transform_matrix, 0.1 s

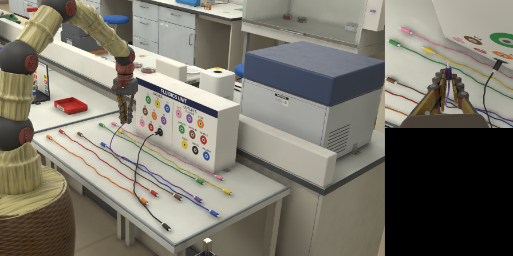R 596 190 108, 5 4 -100, 46 -89 -1, 12. Base. Camera -499 -1369 889, 63 67 -39, 74 -67 4
matrix: 0.885 0.463 0.049 0.596 0.462 -0.886 0.035 0.190 0.060 -0.009 -0.998 0.108; gripper: 0.012
base: 0.000 0.000 0.000

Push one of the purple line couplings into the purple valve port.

matrix: 0.980 0.192 0.051 0.605 0.192 -0.981 0.008 0.130 0.051 0.002 -0.999 0.119; gripper: 0.000
